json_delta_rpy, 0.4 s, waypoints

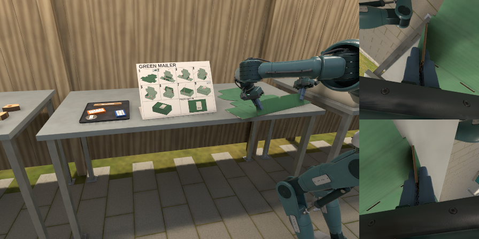R 403 -168 45, -32 49 -81, -90 11 42, 3. L 411 177 43, -35 -46 -82, 91 6 -42, 3. Base. Camera -339 1105 475, 79 -44 -42, -48 -87 1

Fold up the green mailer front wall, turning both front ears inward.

{"right": {"position": {"x": -11.4, "y": -4.3, "z": 1.9}, "rotation": {"roll": -19.2, "pitch": -20.4, "yaw": 15.0}}, "left": {"position": {"x": -16.8, "y": -1.5, "z": 1.0}, "rotation": {"roll": 18.0, "pitch": -20.3, "yaw": -13.4}}, "base": {"forward": 0.2, "left": -0.5, "turn_left": 0.0}}
